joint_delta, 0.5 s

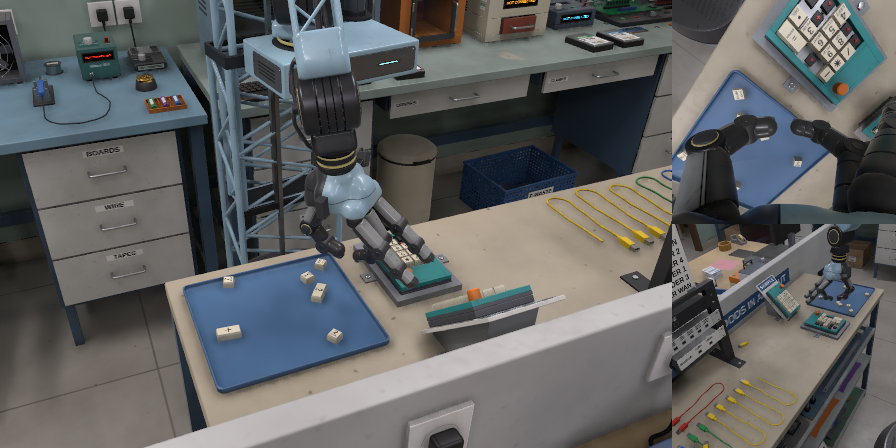R joints 36 38 13 114 -1 31 -56, 603 -225 68, 2 13 -99, 86 50 9, 16, tips 0 -21 158, 30 124 157, 0 18 160, -30 122 160. Torso joints 563. Camera 1317 -691 686, -71 44 -55, 52 86 1

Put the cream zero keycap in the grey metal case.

R560556525437446556361501t500499501i500500500m500500500r500504496
